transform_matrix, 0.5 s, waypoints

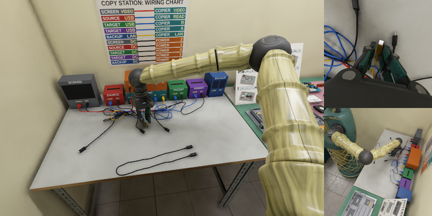R 719 -128 839, -10 -3 -99, -20 98 -1, 21. Base. Head -18 40. Camera 131 -28 1413, 73 -24 -64, -31 -95 0
matrix: -0.973 -0.203 -0.105 0.719 -0.202 0.979 -0.029 -0.128 0.108 -0.007 -0.994 0.839; gripper: 0.021
base: 0.000 0.000 0.000
head: -0.320 0.699

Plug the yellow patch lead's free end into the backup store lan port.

matrix: -0.974 -0.203 -0.102 0.728 -0.201 0.979 -0.028 -0.126 0.106 -0.007 -0.994 0.820
base: 0.000 0.000 0.001
